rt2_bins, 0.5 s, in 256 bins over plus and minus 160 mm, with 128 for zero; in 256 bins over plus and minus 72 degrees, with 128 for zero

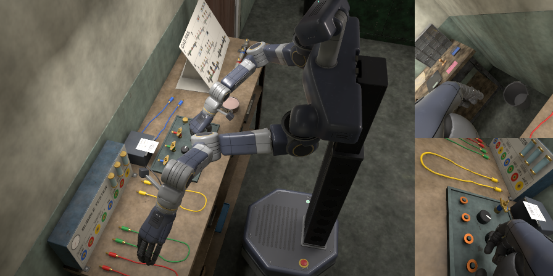R 464 2 45, 0 0 -100, 65 76 0, 13, tips 18 27 106, 17 67 108, 6 44 74, -10 40 66, -22 39 59. L 451 610 340, 0 -1 -100, -41 -91 1, 96, tips 15 12 123, 21 -106 124, 4 -106 125, -13 -107 122, -28 -104 102. Base. Camera 166 1071 1428, 16 -61 -78, -98 -21 -3

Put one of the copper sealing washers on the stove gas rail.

0 127 129 104 128 128 128 224 128 130 128 128 127 128 128 128 128 128 128 128 128 128 128 128 128 128 128 128 128 0 128 128 128 128 128 128 128 128 128 128 128 128 128 128 128 128 128 128
